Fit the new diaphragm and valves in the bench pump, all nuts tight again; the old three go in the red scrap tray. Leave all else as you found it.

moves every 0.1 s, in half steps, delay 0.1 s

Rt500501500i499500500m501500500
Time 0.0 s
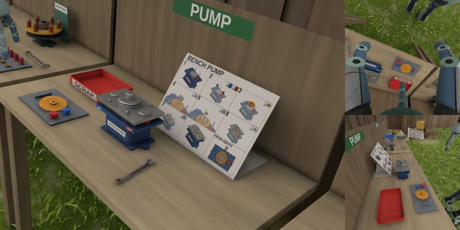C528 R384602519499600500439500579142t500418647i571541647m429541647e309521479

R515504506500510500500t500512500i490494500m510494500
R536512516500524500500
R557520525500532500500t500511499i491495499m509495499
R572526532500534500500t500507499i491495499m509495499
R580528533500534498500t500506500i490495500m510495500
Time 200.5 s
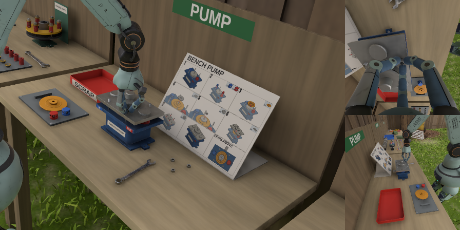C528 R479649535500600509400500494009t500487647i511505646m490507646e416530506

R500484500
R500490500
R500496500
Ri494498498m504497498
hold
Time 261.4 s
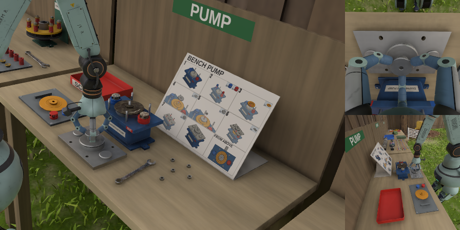C528 R452674527500600500477500597045t500468634i524514632m472515633e418532511

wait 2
Rt500500499i504502504m499501502
hold
Rt500500499i503502503
hold
R500494500
R500484500t500499500
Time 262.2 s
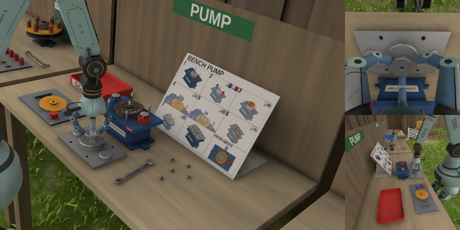C528 R452674527500600500477500597052t500466636i529517635m470517636e418532511

R500482500
R500490500
hold
R500500500
hold
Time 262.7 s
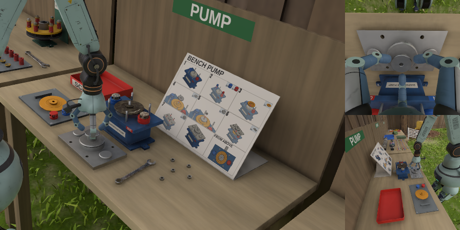C528 R452671527500600500477500597053t500465636i529517635m470517636e416531510

R500482500t500506497i496498498m504498497
R502448502
R507420505m504498497
R511404511t500501499i497498499m503498499
R529414527i497498499m503498499
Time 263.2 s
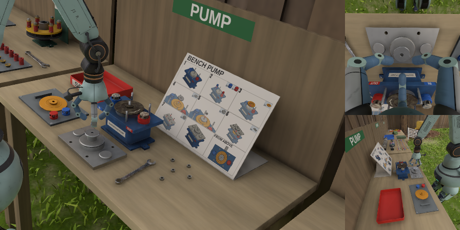C528 R453656528500600501477500597043t500471633i526515633m474515633e404525503

R552442548m503499500
R570470566t500498501i497498499m503499499
R579490573t500503500i499500500m501500500
R577504571t500503500
R573516568500500500500
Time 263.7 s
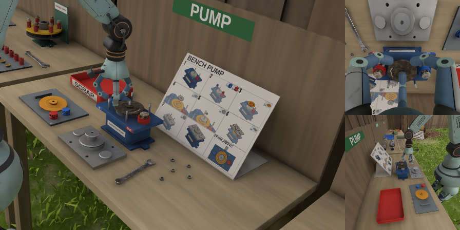C528 R473648547500600500476500597038t500473633i523513633m477514632e413530510

R557530554
R532542530
R513542510
R502532502
R500522498
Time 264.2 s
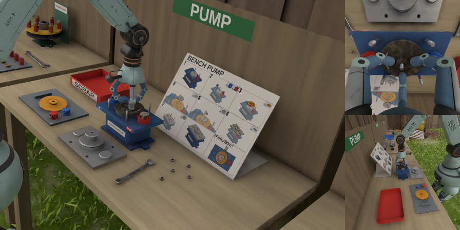C528 R479657553499600500476500597038t500473633i523514633m477514632e424537518

hold
R500502500i501500500
hold
hold
Rt500505500i496498500m504497500
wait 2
Rt500503500i496498500m504498500
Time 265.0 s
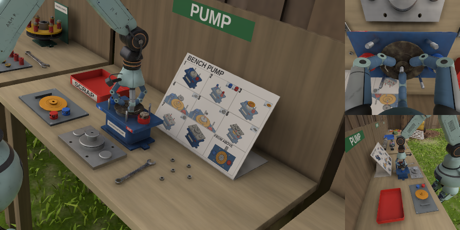C528 R479658553500600500476500597030t500478632i520512632m480511632e424537518

Ri497498500m502499500
Rt500503500i496497500m500501500
Rt500499500i501500500m501500500
Rt500501499i497498498m504498498
Rt500503497i494496496m508495496
Rt500506497i492495495m510494495
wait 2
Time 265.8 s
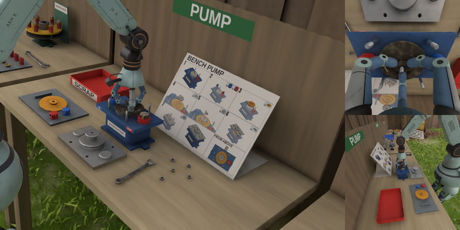C528 R479658553500600500476500597024t500479632i516510631m483510632e424538518

R500490498m507495496
R498478498
R498472500
R498472500
R500474500
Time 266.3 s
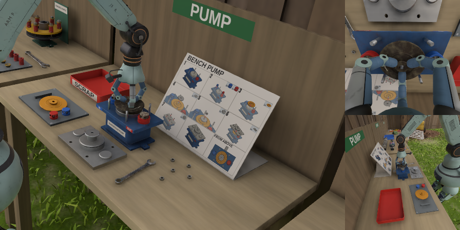C528 R479653553500600500476500597024t500479632i516510632m482510632e422536516

R498472500
R497468506500496500500
R492464517500492500500
R481468541500488500500
R470476566500488500500
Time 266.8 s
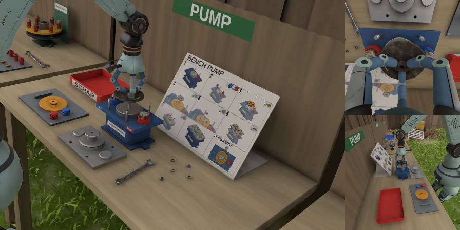C528 R477645557500600500471500596024t500479632i516510632m482509632e418533516

R462488583500488500500
R457496592500488500500
R455498596500488500500
R455500594500490500500
R455500594502488500500
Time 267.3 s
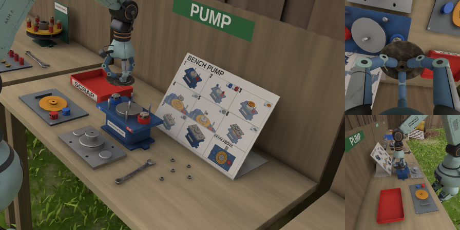C528 R464643584501600499460501592024t500479632i516510632m482509632e415536525

R455500594502488502500
R457502594502488502500
R455504594502490500500
R455506594502488500500
R455508594500488500500
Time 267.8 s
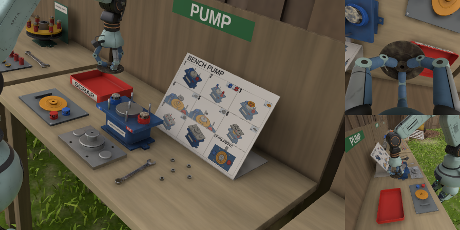C528 R452644607500600500451501587024t500479632i516510632m482509632e414543538

R457514594500488500500
R457520594502488502500
R457526592502488502500
R458532588502490500500
R461544581502490500500
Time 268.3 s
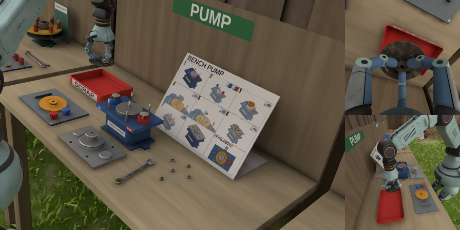C528 R440650632500600499442501581024t500479632i516510632m482509632e411558555

R465556575502488500500
R473570562502488500500
R479578547500488500500
R489570527500488500500
R495556513502490500500t500505497i494495496m508496495
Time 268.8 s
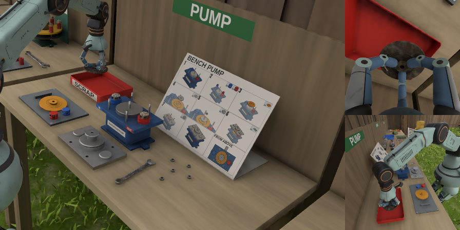C528 R433670647500600499432501574024t500479632i516510632m482509632e409577568

R498530502502494500500
Rt500503498i497496498m505497497
R500500500
hold
R500504500
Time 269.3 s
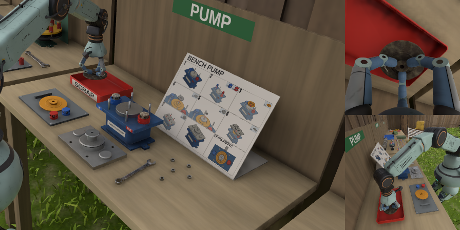C528 R433672647500600499431500573024t500479632i517508632m483510632e410579569

R500518500
R500536502
R500544504
R500540502
R500528502502500500500i495498497m504497498
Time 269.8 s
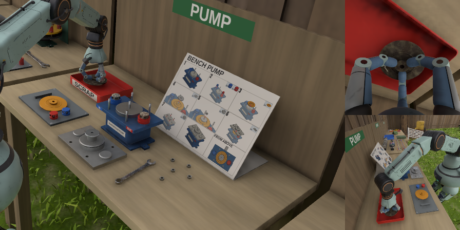C528 R433681647500600499431500573024t500479632i517508632m483510632e410584571

R500520502
R500514500
R500512500
hold
R500502500
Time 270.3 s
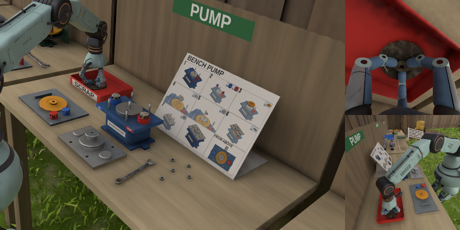C528 R433685647500600500431500573024t500479632i517509632m482509632e410586571

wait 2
Rt500502499i498499499m502498499
Rt500500501i499500500m501500500
Rt500498500i502501500m498501500
Rt500496500i504502500m496502500
Rt500492501i508504500m493504500
Rt500494500i507504500m494504500
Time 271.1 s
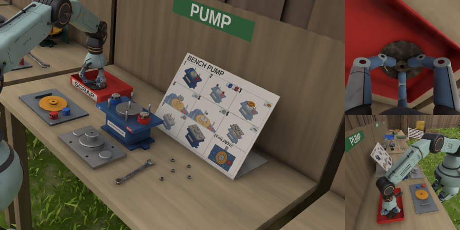C528 R433685647500600500431500573033t500475633i520511632m478511633e410586571

Rm496503500
Rm499501500
R500494500
R500478500
R500466500
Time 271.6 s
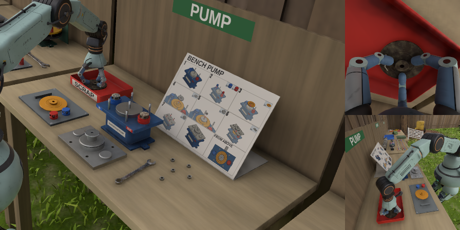C528 R433682647500600500431500573042t500471632i525514632m475514633e410584571

R500462500500504500500t500501500
R502454496500508500500
R505438489500510500500
R509424475500512500500
R517418456500514500500
